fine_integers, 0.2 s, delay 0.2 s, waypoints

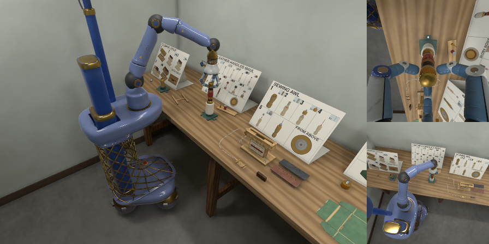R 454 -238 1028, 0 0 -100, 88 -48 0, 39, tips 0 -27 132, 24 13 132, -24 14 132. Base. Camera -375 -1141 1659, 45 66 -60, 82 -58 -3
45387,-23773,102778,26986,16075,-60,3896,0,-2731,13197,2393,1333,13215,-2412,1371,13244,0,0,0

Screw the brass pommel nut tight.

45410,-23825,102901,23380,20923,57,3777,0,-2653,13199,2314,1246,13204,-2358,1287,13230,-36,4,2
